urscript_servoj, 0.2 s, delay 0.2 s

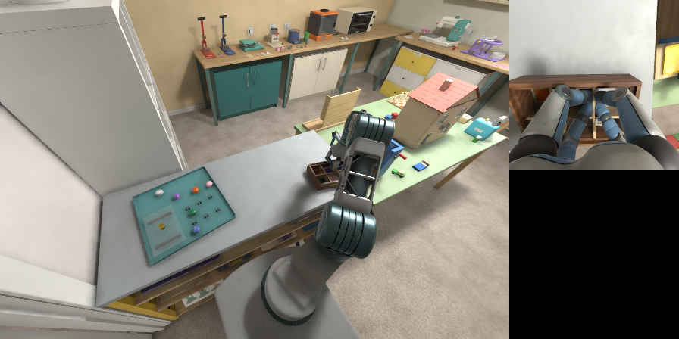R joints 76 -28 53 72 1 55 99, 429 -524 840, 0 -2 -100, -84 -54 1, 7, tips 0 -14 156, 12 0 157, 0 12 157, -14 0 157. Torso joints 595. Base. Head -25 49. Camera 11 130 1564, 60 -28 -75, -43 -91 0
servoj([1.3237, -0.4955, 0.9242, 1.2536, 0.0163, 0.9519, 1.7323])
rq_move(244)
set_thumb([0.000, -0.014, 0.156])
set_index([0.012, 0.000, 0.157])
set_middle([0.000, 0.012, 0.157])
set_ring([-0.014, 0.000, 0.157])
set_torso([0.595])
set_base([0.000, 0.000, 0.0000])
set_head([-0.4393, 0.8489])

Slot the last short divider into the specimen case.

rq_move(226)
set_thumb([0.000, -0.019, 0.156])
set_index([0.017, 0.000, 0.157])
set_middle([0.000, 0.017, 0.157])
set_ring([-0.019, 0.000, 0.157])
set_base([0.000, 0.000, -0.0001])
